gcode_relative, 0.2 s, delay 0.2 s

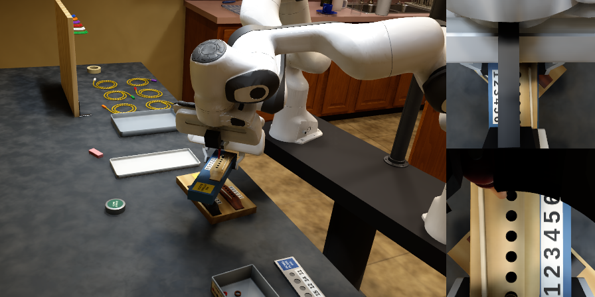R 629 -4 128, 36 30 -88, 64 -76 0, 60. L 670 38 209, -34 -25 -90, -64 77 3, 5. Camera 1243 836 693, -53 -72 -45, -83 55 8

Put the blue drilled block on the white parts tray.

T1 G91 G1 X0.0 Y0.3 Z0.0 A0.0 B0.0 C0.0 S54.0
T2 G91 G1 X-3.4 Y-2.8 Z-3.9 A-0.5 B0.2 C0.0 S0.0
